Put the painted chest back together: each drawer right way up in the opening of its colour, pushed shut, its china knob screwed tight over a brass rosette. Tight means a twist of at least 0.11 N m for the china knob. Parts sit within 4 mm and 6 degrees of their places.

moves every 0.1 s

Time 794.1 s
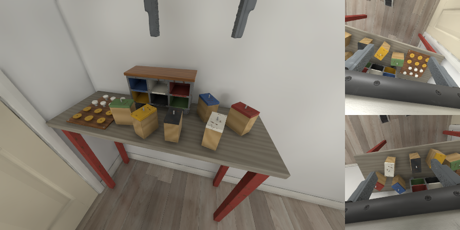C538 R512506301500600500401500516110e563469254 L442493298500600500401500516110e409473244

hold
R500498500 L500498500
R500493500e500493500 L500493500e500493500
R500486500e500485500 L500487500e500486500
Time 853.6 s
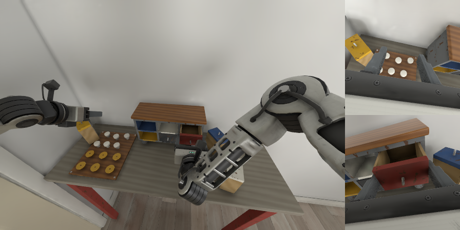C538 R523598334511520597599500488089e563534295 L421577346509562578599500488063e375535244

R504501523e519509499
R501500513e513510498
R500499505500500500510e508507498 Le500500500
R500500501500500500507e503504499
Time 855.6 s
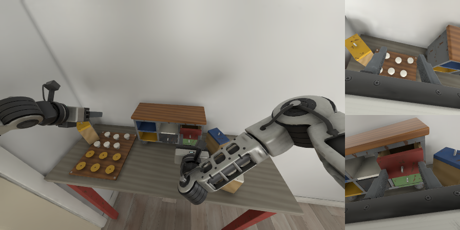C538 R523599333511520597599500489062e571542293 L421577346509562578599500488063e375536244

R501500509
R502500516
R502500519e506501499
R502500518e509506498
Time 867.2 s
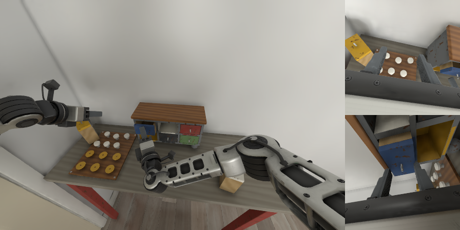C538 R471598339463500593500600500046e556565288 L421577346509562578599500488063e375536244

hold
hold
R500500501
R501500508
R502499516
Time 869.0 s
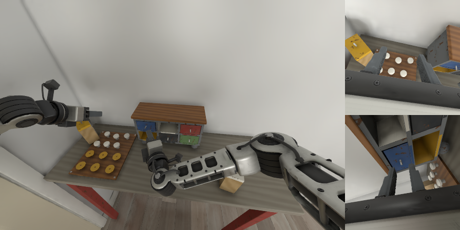C538 R480598334464514592496598483026e567563289 L421577346509562578599500488063e375536244

R555499478473503507500e560480494
R556499479472503507500e561479487
R556499480472504506500e560474482
R556499480472504505540e559470476
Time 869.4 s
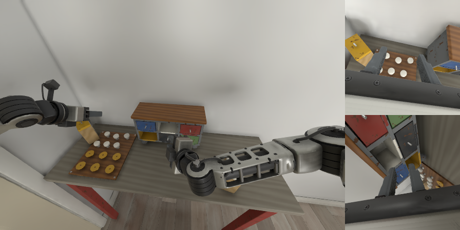C538 R504597325465546581485583446026e593553284 L421577346509562578599500488063e375536244

R556499480472504505540e558467469
R557498480472505505540e554463463
R557498480472505505537e547462458
R557499480471505504500
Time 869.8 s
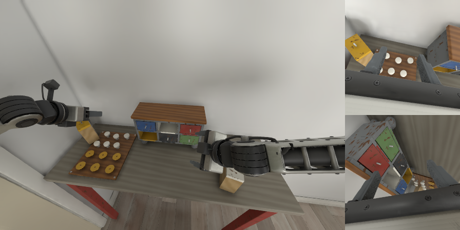C538 R525597318466570562477558422095e615538269 L421577346509562578599500488063e375536244

R556499480472505504500
R554498481473505504500
R552500481474505503500
R548503482475505503500
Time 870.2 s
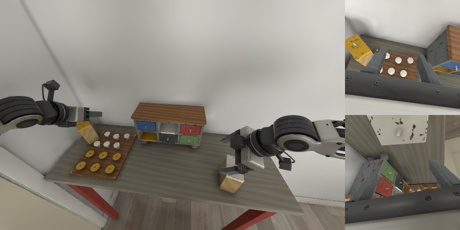C538 R551597308465589529468517407104e627530251 L421577346509562578599500488063e375536244

R533508488482503502500
R517511494491501501500
R507509497496501500500
hold
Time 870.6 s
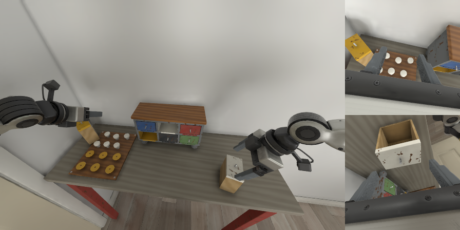C538 R560600304463592514465500406104e629531246 L421577346509562578599500488063e375536244

hold
hold
R500508501
R500516501
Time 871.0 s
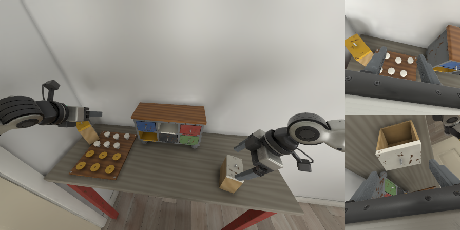C538 R561602304464592514464500407104e629531246 L421577346509562578599500488063e375536244

R500523500
R500526501
R500521500e498504505
R500513500
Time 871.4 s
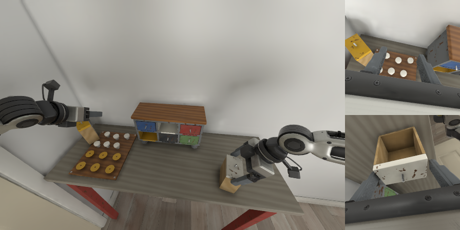C538 R561611304464592514464500407104e628534249 L421577346509562578599500488063e375536244

R501506501
hold
hold
R499500500500499500476
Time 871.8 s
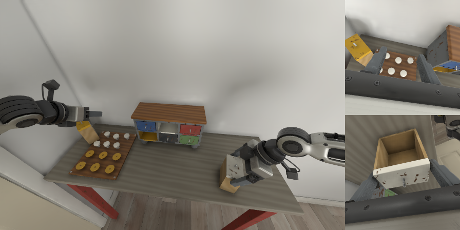C538 R561613305464592514464500407104e628535249 L421577346509562578599500488063e375536244

hold
R500500500
hold
hold
hold
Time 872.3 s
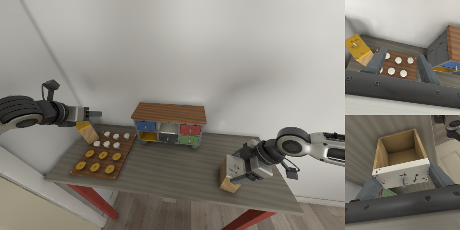C538 R561613305463592513465500406089e628535249 L421577346509562578599500488063e375536244

R500492500
R498484500502499499500
R490475501507493496500
R480472502513486493500
